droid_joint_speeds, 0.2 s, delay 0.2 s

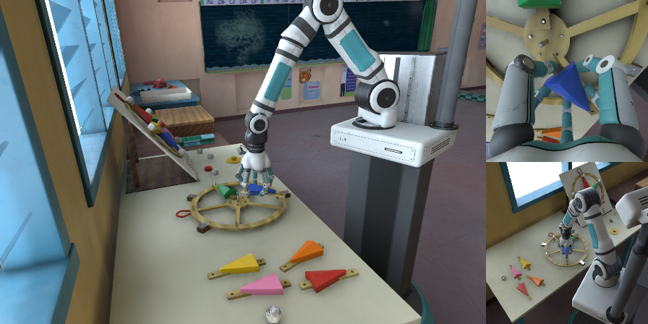R joints 30 30 123 -4 24 -148, 437 -228 83, 3 -5 -100, -52 85 -5, 60, tips 0 -38 146, 36 -12 146, 23 31 146, -22 31 146, -35 -11 146. Torso joints 705. Base. Camera 1126 566 610, -58 -72 -37, -77 64 -5

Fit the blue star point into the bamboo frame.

[0.00, 0.01, 0.00, 0.00, -0.01, 0.00, 0.62, 0.000, 0.000, 0.000, 0.000, 0.000, 0.000, 0.000, 0.000, 0.000, 0.000, 0.000, 0.000, 0.000, 0.000, 0.000, 0.000, 0.000, 0.000, 0.00]
